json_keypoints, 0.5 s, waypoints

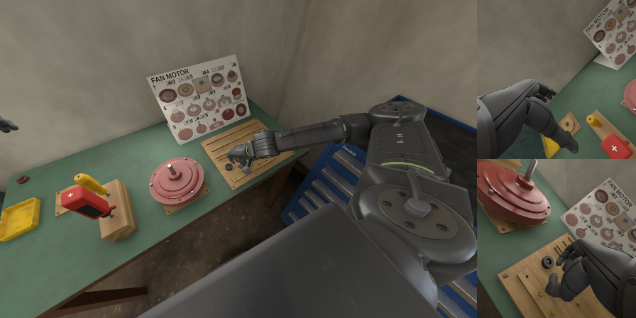R 434 -189 57, 1 1 -100, 92 39 1, 8, tips 15 24 90, 14 55 92, 5 36 62, -8 33 55, -18 33 50. L 502 269 348, 0 0 -100, -100 0 0, 81, tips 13 10 103, 18 -89 104, 3 -90 105, -11 -90 102, -24 -88 86. Base. Camera 119 -34 567, 53 -27 -80, -46 -89 0
{"right": {"points": [433.7, -190.0, 176.9, 421.3, -194.8, 56.8, 447.4, -183.6, 57.0], "thumb": [14.5, 24.4, 90.5], "index": [14.5, 54.7, 91.9], "middle": [5.4, 36.2, 62.4], "ring": [-8.2, 33.3, 55.3], "little": [-17.6, 32.9, 50.2]}, "left": {"points": [501.8, 269.3, 468.0, 451.3, 269.3, 348.1, 551.8, 269.4, 347.9], "thumb": [12.7, 10.3, 103.3], "index": [17.7, -89.1, 104.2], "middle": [3.3, -89.6, 105.2], "ring": [-10.5, -90.1, 102.1], "little": [-23.7, -87.9, 85.7]}, "base": [0.0, 0.0, 0.000]}

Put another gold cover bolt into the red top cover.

{"right": {"points": [417.8, -214.5, 149.8, 405.3, -220.5, 29.8, 430.8, -207.9, 29.8], "thumb": [14.6, 24.6, 90.5], "index": [14.6, 54.8, 91.8], "middle": [5.4, 36.3, 62.2], "ring": [-8.2, 33.3, 55.0], "little": [-17.9, 33.3, 49.7]}, "left": {"points": [502.5, 269.5, 467.7, 451.8, 269.5, 347.9, 552.4, 269.6, 347.6]}, "base": [-0.1, -0.2, 0.000]}
